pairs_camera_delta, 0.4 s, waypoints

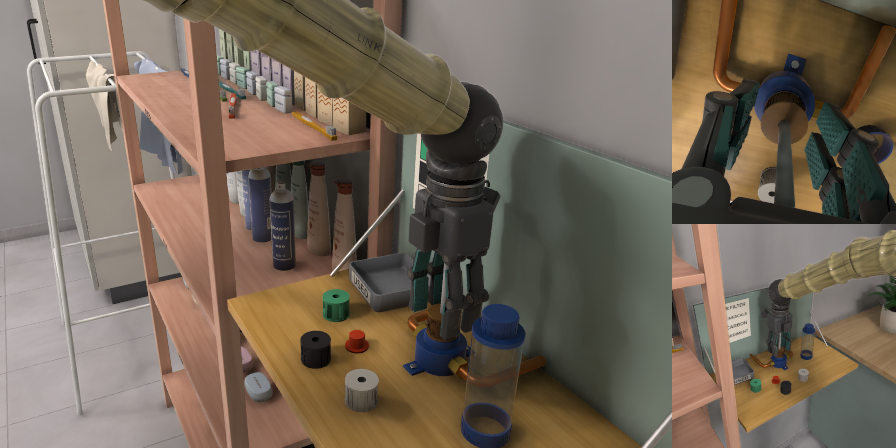R 133 102 738, 0 91 42, 45 38 -81, 54. Camera 482, 0 -91 -42

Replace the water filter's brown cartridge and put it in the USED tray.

position x=+0 y=+3 z=+1 rotation rx=-0.1 ry=+0.0 rz=-0.3
